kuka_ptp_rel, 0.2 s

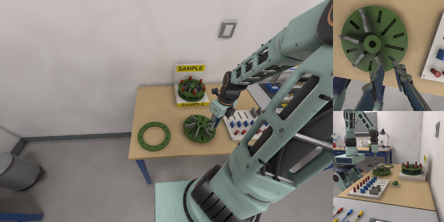R joints 54 16 34 130 -15 37 -35, 357 -137 906, 0 -1 -100, 46 -89 1, 25. Torso joints 330. Base. Camera -3 131 1463, 65 -4 -76, -6 -100 0

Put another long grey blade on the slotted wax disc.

PTP_REL {A1 1.57, A2 3.34, A3 -2.68, A4 -6.09, A5 -0.70, A6 2.50, A7 -1.52}
GRIP(21.9)
